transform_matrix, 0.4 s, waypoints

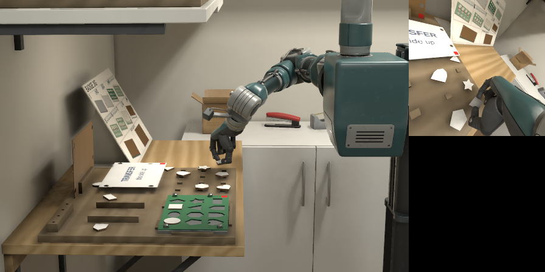R 365 -324 48, 0 0 -100, 48 -88 0, 10, tips 17 29 107, 18 64 108, 7 44 63, -10 41 57, -22 41 51. Base. Camera 332 1579 571, 4 -97 -23, -100 -4 -1
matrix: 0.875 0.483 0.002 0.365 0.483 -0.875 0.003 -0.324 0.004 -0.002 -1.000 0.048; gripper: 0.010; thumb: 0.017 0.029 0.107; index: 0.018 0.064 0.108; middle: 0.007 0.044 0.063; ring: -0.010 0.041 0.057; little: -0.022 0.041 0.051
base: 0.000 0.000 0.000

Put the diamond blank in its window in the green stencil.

matrix: 0.477 0.879 -0.005 0.397 0.879 -0.477 0.002 -0.243 -0.001 -0.005 -1.000 0.053; gripper: 0.000; thumb: 0.018 0.035 0.104; index: 0.019 0.058 0.105; ring: -0.010 0.042 0.056; little: -0.021 0.042 0.051
